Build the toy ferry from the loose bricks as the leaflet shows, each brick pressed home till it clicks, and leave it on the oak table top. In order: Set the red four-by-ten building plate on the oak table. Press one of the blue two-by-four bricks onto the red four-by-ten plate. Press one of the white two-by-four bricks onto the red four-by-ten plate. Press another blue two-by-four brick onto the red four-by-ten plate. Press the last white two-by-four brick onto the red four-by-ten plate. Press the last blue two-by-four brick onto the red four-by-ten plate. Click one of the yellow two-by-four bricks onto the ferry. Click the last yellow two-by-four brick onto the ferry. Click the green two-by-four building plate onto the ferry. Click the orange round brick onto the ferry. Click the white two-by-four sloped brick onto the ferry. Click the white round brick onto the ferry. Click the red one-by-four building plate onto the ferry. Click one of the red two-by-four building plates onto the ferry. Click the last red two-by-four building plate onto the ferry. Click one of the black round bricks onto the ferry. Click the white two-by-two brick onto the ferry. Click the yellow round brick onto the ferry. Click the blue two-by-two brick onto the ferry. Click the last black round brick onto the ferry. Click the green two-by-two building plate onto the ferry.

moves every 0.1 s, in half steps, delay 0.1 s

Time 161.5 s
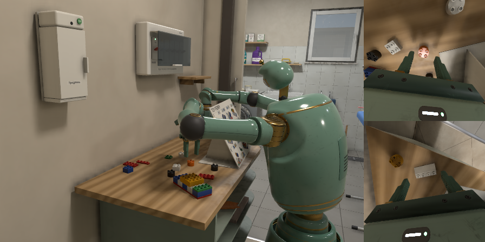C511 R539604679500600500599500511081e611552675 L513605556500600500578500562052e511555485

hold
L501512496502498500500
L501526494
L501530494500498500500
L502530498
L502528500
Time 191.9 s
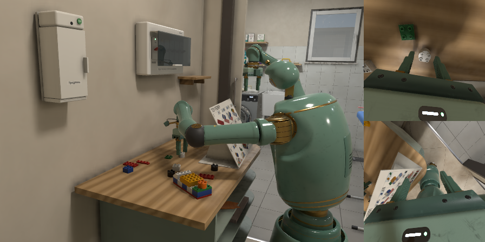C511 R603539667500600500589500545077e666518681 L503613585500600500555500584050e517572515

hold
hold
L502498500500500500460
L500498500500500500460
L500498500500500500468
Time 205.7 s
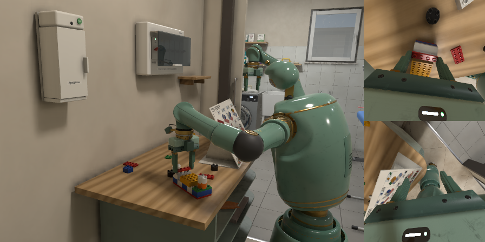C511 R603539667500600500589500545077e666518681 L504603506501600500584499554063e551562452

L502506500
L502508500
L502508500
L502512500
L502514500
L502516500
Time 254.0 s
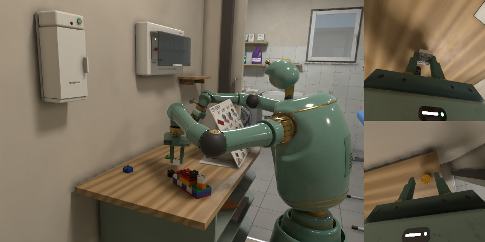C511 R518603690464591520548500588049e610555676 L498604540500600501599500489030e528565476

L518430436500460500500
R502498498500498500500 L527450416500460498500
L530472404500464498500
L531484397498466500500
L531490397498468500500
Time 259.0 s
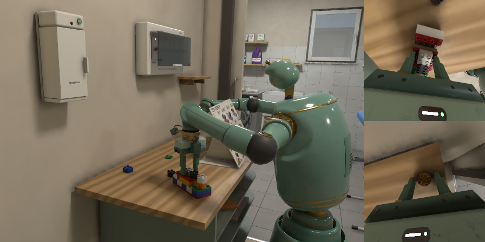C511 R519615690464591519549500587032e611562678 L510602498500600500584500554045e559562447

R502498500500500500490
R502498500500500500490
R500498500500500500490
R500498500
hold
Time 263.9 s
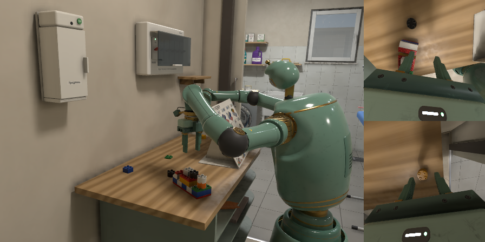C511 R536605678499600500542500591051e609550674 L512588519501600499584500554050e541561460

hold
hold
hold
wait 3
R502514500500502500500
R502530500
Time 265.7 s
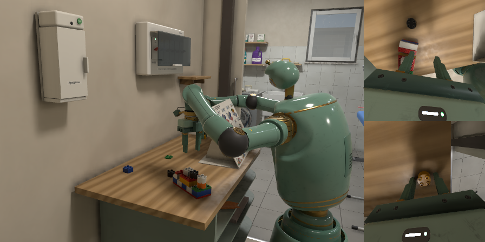C511 R537616678500600500543500590031e609556675 L512588519501600500584500554050e541561460

hold
hold
hold
R500480500
R502460502
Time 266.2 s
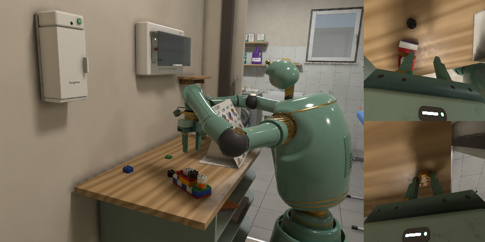C511 R537615678500600500543500590030e609555675 L512588519501600499584500554050e541561460

R509442505
R518432511
R535430529
R554434542
R566436542
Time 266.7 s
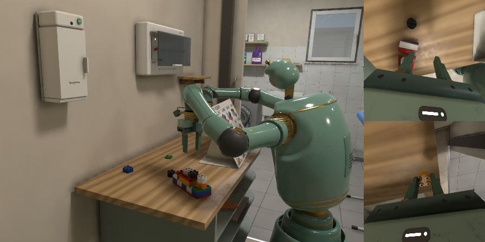C511 R544597684500600500543500590030e616545679 L512588519501600500584500554050e541561460

R570434533
R572430518
R573428502
R573426490
R572426480
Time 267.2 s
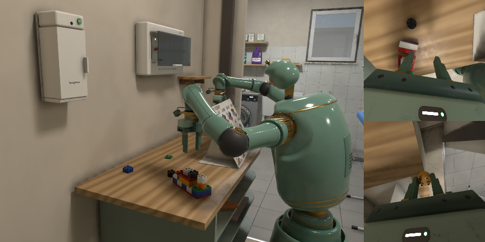C511 R563578687499600500544500590030e635535685 L512588519501600500584500554050e541561460

R568428472
R568428468500500498500
R567428466
R567428464
R567428462
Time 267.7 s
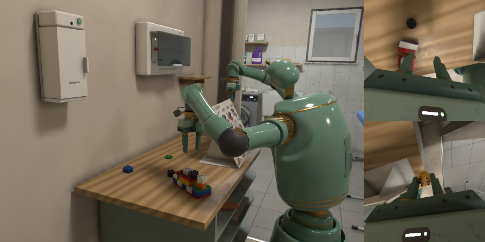C511 R581559679499600500544500590030e651525685 L512588519501600500584500554050e541561460

R564428461
R564428461
R565430463
R563438465
R557452466
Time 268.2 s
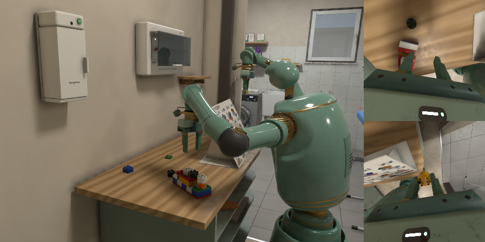C511 R598540669499600500544500590030e663516680 L512588519501600500584500554050e541561460

R539484477
R518512489
R506516497500500498500
hold
hold
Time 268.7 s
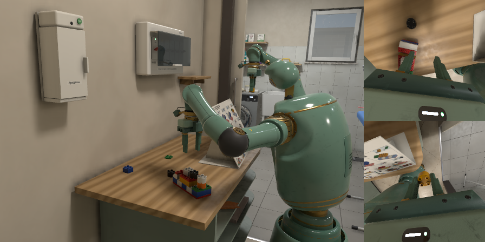C511 R604540666500600500544500590030e667517680 L512588519501600499584500554050e541561460

hold
hold
B499503501
B497509502
B494515503
B492521504
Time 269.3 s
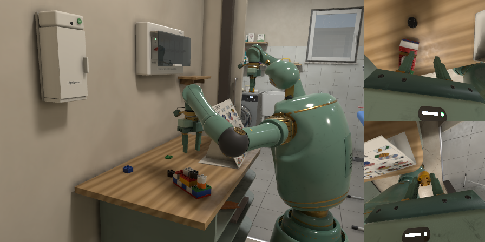C511 R602540663500600500543500590030e665517676 L512588516501600499584500555050e541561455

B490527505
B488533506
B487538507
B485541508
B483545509
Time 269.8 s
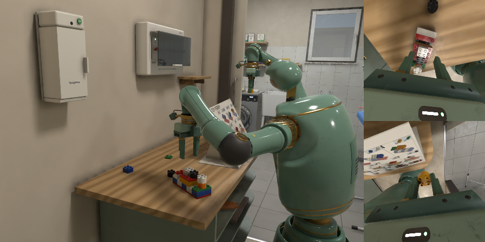C511 R596540644500600500541500591030e658517657 L508588495501600499582500557050e539561433

B483547510
B482549510
B481550510
B481551510
B482550510
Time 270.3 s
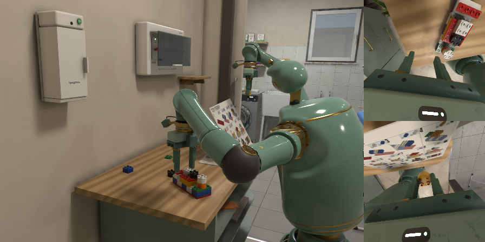C511 R586540614500600500538500593030e647517629 L504588462501600500580500560050e537561401

B483548510
B483546509
B484542508
B486538508
B488534507
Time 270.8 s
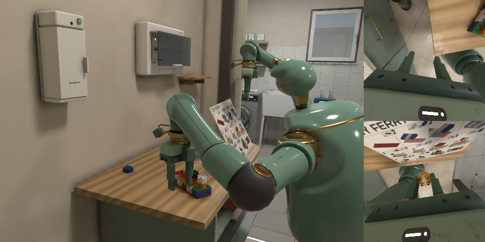C511 R578539585500600500534500594030e638516604 L501588430501600500578500562050e536561372

B490529506
B492523505
B494517503
B496511502
hold
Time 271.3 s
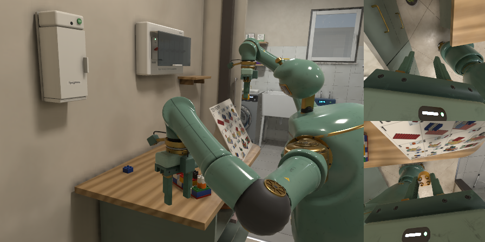C511 R573539570500600500533500594030e635516592 L500588414501600500577500564050e536561358

hold
hold
hold
hold
R491508484500504500500
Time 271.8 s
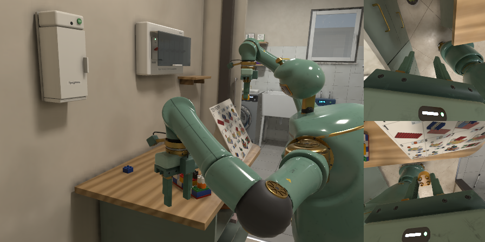C511 R573539570500600500533500595030e634517591 L500588413501600500577500564050e536561358

R479518469500508500500
R462530450500510500500
R451538434500514500500
R446542426500518500500
R446544422500518502500
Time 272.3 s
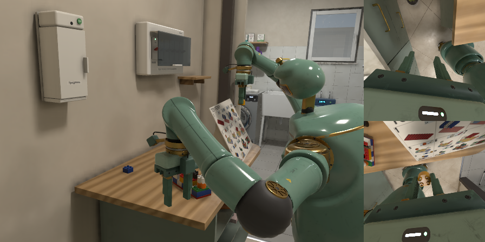C511 R564547558501600500542499591030e619519591 L500588414501600499577500564050e536561358

R444544423498518502500
R442544423498518502500
R442544423498518502500
R442544421500518502500
R442544421500518500500
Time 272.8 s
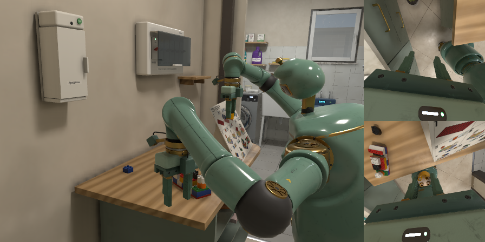C511 R548559536500600500557500582030e596523583 L500588414501600499577500564050e536561358

R442544421500518502500
R442544423498518502500
R442544423498518502500
R442546423500518502500
R442546423500518502500
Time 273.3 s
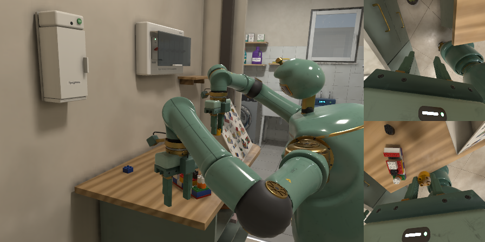C511 R532572515501600500570500571030e577530566 L500588414501600499577500564050e536561358

R442544423500516502500
R444546425500516502500
R449552430500516502500
R455554440500516502500
R470548461500514504500
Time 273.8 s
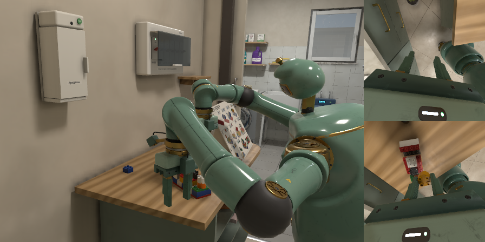C511 R517585495501600500580499560030e565538546 L500588413501600499577500564050e536561358

R485536483500512504500
R496520496
hold
R500500500500500500500
hold
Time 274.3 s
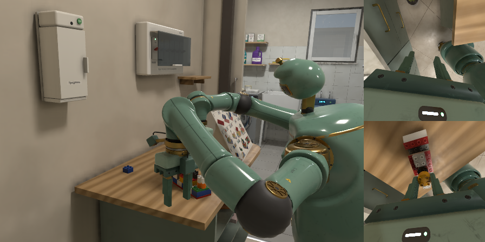C511 R514592491500600500584500554030e563542544 L500588414501600500577500564050e536561358

hold
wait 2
R498500502
R494506504500498500500
R494516504
R498522502
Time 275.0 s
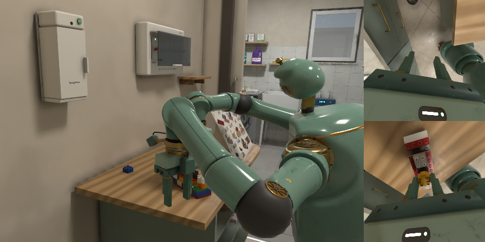C511 R513593492500600500584500554030e563542544 L500588413501600500577500564050e536561358

R500516500
R500508500
R502506500
R502506500
R502506500
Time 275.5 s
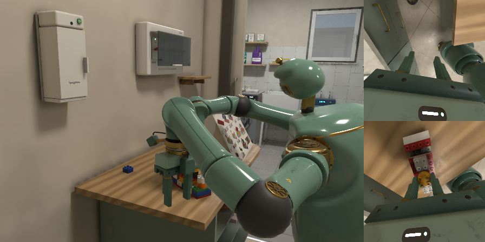C511 R513597492500600500584500555030e562545544 L500588413501600500577500564050e536561358

R502508500
R502510500
R502512500
hold
R502508500
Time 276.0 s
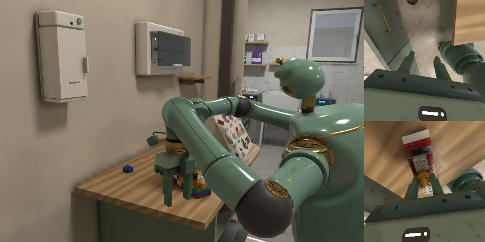C511 R513598492499600500584500555030e562545545 L500588413501600500577500564050e536561358

hold
hold
R502504500
R502500500500500500515
hold
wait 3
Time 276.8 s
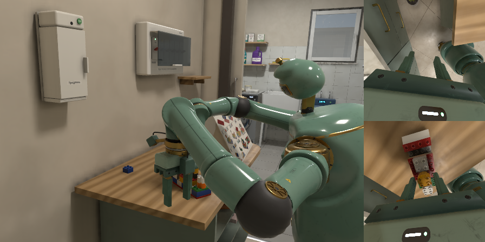C511 R513598492499600500584500555045e562546545 L500588414501600500577500564050e536561358

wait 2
R502478500
R502458502500498500500
R513442515500494500500
R526434533500488500500
R541434552500488500500
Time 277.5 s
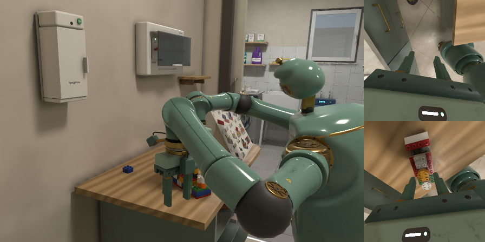C511 R514589494499600500582501557045e565538548 L500588413501600500577500564050e536561358

R551440566500490498500
R555444571500488498500
R558446573500486498500e547474572
R558448575500486498500
R558448575502488498500
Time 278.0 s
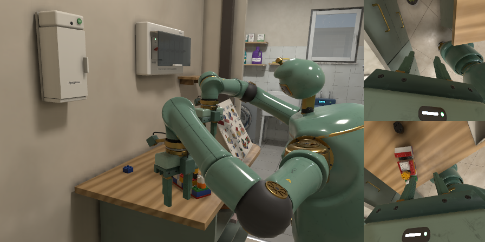C511 R528573512499600499574501567045e578529568 L500588413501600500577500564050e536561358

R558448573502488498500
R558448573500488498500
R558450575500486498500
R558450575502486498500
R558448573502488498500
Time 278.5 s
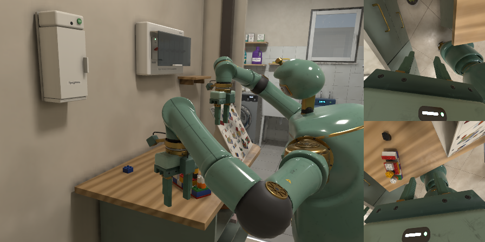C511 R543559533499600499566501575045e597522582 L500588414501600500577500564050e536561358

R558448573500488500500
R558448573500486500500
R558448573502486498500
R556448573502488498500
R556450573500488498500
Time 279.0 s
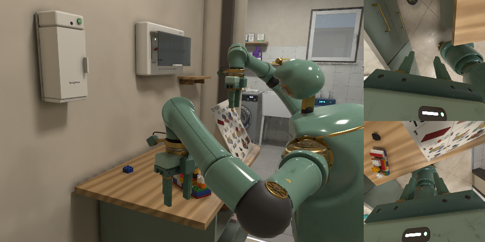C511 R559545553500600500556500583045e618516588 L500588414501600500577500564050e536561358

R556458573500488498500
R551470568502488500500
R536492546502488500500
R519512525502490498500
R507514512
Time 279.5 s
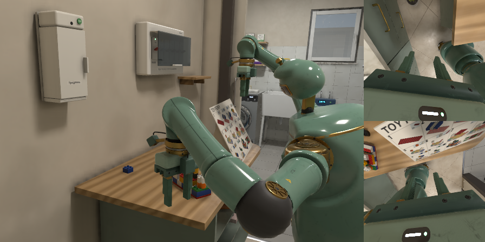C511 R571538568500600500546501589045e633515590 L500588414501600500577500564050e536561358

R502506504
R502500500500500500500
hold
hold
B502499500
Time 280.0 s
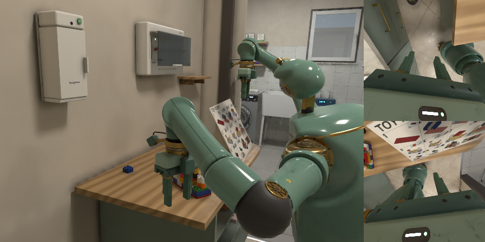C511 R572539569501600500545500589045e633516591 L500588414501600500577500564050e536561358

B506495500
R500500502 B510492501
B513489501
B516486500
B519484501
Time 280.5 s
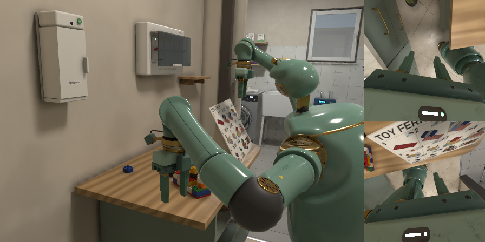C511 R569539576501600500545500589045e630516598 L497588420501600500577500564050e533561365

B521482501
B523481501
B524481501
B523481501
B522481501
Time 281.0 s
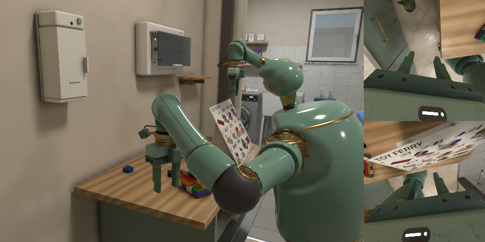C511 R562539591501600500545500589045e623516612 L491588435501600500577500564050e527561379

B521482501
B519484501
B515487500
B512490500
B509493500
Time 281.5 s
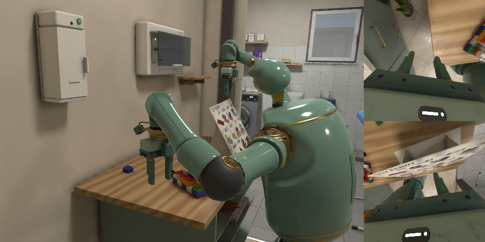C511 R557539602501600500544500590045e618516624 L486588446501600499576500564050e522561390

hold
hold
hold
hold
hold
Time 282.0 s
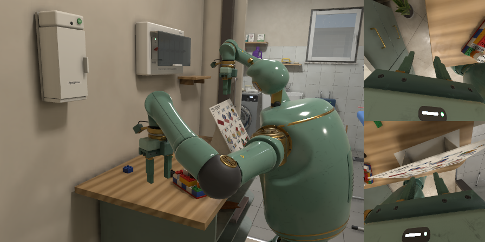C511 R556539603500600500544500590045e617516625 L485588447501600500576500564050e522561392

L493502518500508500500
L482504539500516500500
L470508561500526500500
L461510580500534500500
L458510590500536502500e437492567
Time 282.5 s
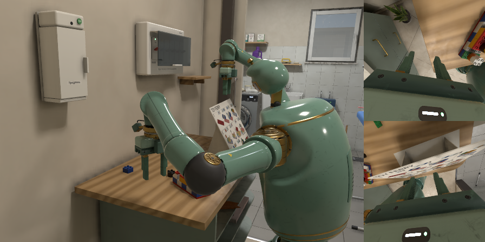C511 R556539603501600500544500590045e617516625 L479590459501600499587500549050e510563401

L456510592500538502500e443484570
L456510594502540502500
L456512594502540500500
L454512594502540502500
L454512594502540502500
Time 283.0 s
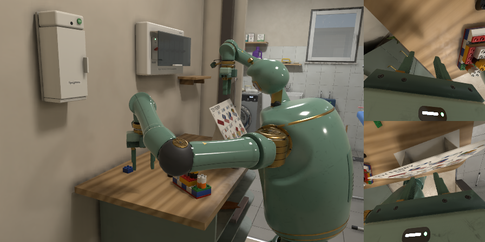C511 R556539603501600500544500590045e617516625 L467593485501600499599499514050e496560423

L456512594500540502500
L456512594500540502500
L454510596502540502500
L454510594502538502500
L456512592502538502500
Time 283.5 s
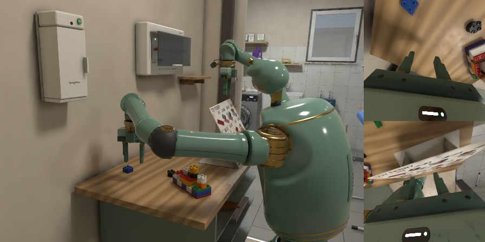C511 R556539603501600500544500590045e617516625 L454597511501600499597499477050e489557450

L456514592502538502500
L459522586502536502500
L465530573502536502500
L476534547500532502500
L489528522500524502500
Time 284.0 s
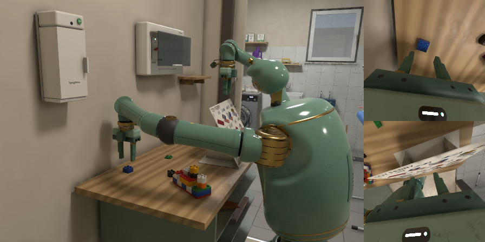C511 R556539603501600500544500590045e617516625 L444604531501600499584499446050e493557479

L496516506502514502500
hold
hold
L500498500
hold
hold
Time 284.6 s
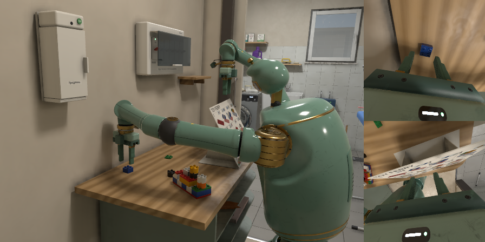C511 R556539603501600500544500590045e617516625 L444606532500600500581500441050e493558480

hold
hold
hold
L500498498
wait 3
L508508500500500502500
L512520502
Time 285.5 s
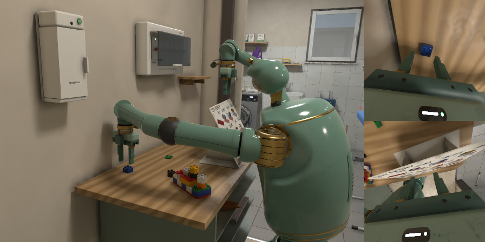C511 R556539603501600500544500590045e617516625 L444607532500600500581500441050e493559479

L508528500
L504530500500502500500
L502528500
L500522500
L502512498
